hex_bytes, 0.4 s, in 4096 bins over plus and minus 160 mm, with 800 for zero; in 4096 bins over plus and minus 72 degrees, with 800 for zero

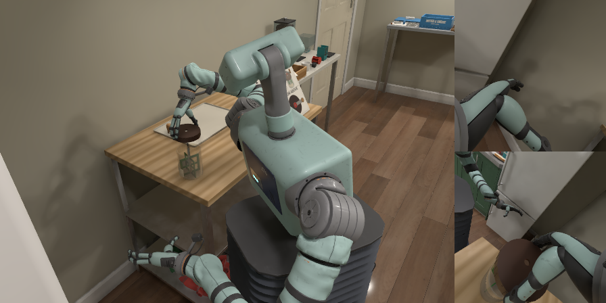R -172 594 1098, 13 99 -10, -61 0 -79, 81, tips 13 -16 100, 17 93 103, 4 92 105. L -252 772 733, -47 15 87, 88 8 46, 81, tips 13 32 89, 18 -110 90, 3 -111 91. Base. Camera 779, -2 53 85, 100 4 0

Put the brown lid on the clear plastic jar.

8008008008008008000008008008008008008008008008007D88C08A17C381A79B000800800800800800800800800800800800800
